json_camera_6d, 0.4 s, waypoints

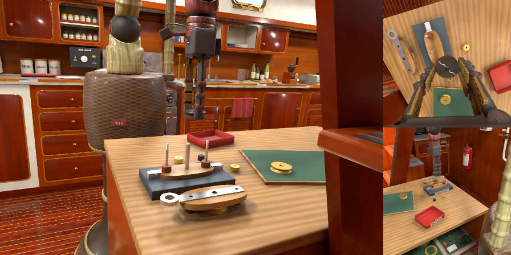R 10 -47 634, -6 97 24, -21 -25 95, 52. Base. Camera 285, 6 -97 -25
{"arm": {"position": [0.010, -0.047, 0.634], "rotation": [-0.977, -0.005, -0.214, -0.206, -0.249, 0.946], "gripper": 0.052}, "base": [0.000, 0.000, 0.000]}

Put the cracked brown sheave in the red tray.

{"arm": {"position": [0.047, -0.032, 0.785], "rotation": [-0.978, -0.105, 0.182, 0.202, -0.234, 0.951], "gripper": 0.045}, "base": [0.000, 0.000, 0.000]}
